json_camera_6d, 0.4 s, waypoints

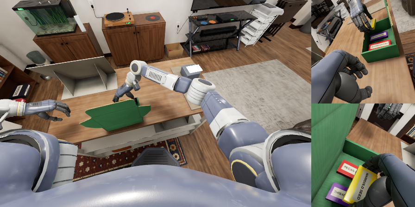R -178 0 633, 5 69 72, -98 18 -11, 85, tips 15 -2 125, 21 98 126, 4 98 125, -12 97 122, -28 95 107. L -486 70 550, 21 55 81, -78 59 -20, 26, tips 15 -26 124, 21 -67 125, 4 -67 125, -12 -67 122, -28 -70 109. Base. Head 0 60. Camera 1483, 0 -51 -86
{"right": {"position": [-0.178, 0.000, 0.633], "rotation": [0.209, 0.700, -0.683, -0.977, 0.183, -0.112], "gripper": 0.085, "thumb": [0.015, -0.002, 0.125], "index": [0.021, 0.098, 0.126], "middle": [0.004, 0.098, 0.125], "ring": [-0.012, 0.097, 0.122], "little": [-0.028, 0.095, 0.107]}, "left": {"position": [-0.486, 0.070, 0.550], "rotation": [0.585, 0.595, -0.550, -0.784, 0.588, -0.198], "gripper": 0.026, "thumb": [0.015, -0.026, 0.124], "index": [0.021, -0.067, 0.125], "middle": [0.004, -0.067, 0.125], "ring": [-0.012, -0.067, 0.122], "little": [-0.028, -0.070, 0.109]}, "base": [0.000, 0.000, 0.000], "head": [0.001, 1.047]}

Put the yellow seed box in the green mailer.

{"right": {"position": [-0.212, 0.029, 0.632], "rotation": [0.288, 0.683, -0.671, -0.956, 0.248, -0.158], "gripper": 0.070, "thumb": [0.015, 0.010, 0.126], "index": [0.021, 0.091, 0.127], "middle": [0.004, 0.095, 0.126], "ring": [-0.012, 0.095, 0.122], "little": [-0.028, 0.095, 0.107]}, "left": {"position": [-0.486, 0.071, 0.550], "rotation": [0.585, 0.596, -0.550, -0.784, 0.588, -0.197], "gripper": 0.026, "thumb": [0.015, -0.026, 0.124], "index": [0.021, -0.067, 0.125], "middle": [0.004, -0.067, 0.125], "ring": [-0.012, -0.067, 0.122], "little": [-0.028, -0.070, 0.109]}, "base": [0.000, 0.000, 0.000], "head": [0.004, 1.046]}
